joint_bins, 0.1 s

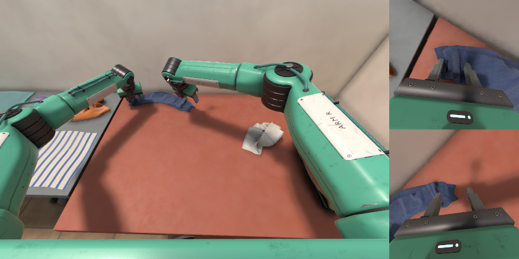R joints 92 -1 -103 59 -110 83 -81, 760 18 902, 38 -28 -88, -59 -81 1, 59. L joints 76 33 -80 60 61 -68 48, 832 329 838, 40 11 -91, 29 -96 1, 49. Torso joints 582. Base. Head 0 48. Camera 135 1 1371, 67 0 -75, 0 -100 0

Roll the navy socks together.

128 128 128 128 128 128 128 137 128 128 128 128 128 128 128 101 128 128 128 128 128 128
